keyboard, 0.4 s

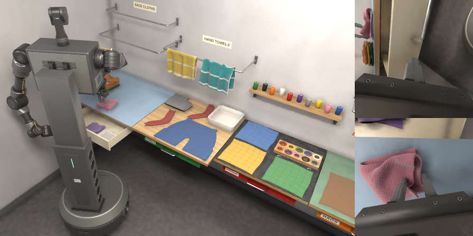R -589 1296 1955, -7 99 12, -93 -11 34, 37. L -791 1403 1685, 56 50 66, -30 86 -41, 0. Base. Camera 2112, 2 60 80, 100 -3 0

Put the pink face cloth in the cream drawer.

R> a15 r1 w5 z15
